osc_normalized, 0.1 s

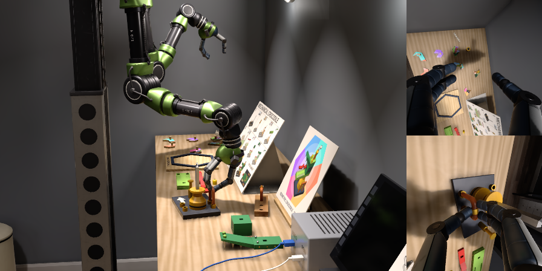R 310 -436 85, -49 -10 -86, -85 -15 50, 6, tips 0 -12 145, 12 12 147, -12 12 147. L 422 458 445, 33 23 -91, 93 -26 27, 63, tips 0 41 145, 12 -40 146, -12 -40 146. Base. Camera 133 -2126 650, 8 97 -23, 100 -9 -1

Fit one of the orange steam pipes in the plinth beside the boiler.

[0.000, 0.002, -0.010, 0.000, 0.000, 0.000, 1.00, 0.000, 0.000, 0.000, 0.000, 0.000, 0.000, 0.000, 0.000, 0.000, 0.000, 0.000, 0.000, 0.000, 0.000, 0.000, -0.02, 0.000, 0.000, 0.000, 0.000, 0.000, 0.000, 0.000, 0.000, 0.000, 0.000, 0.000, 0.000]
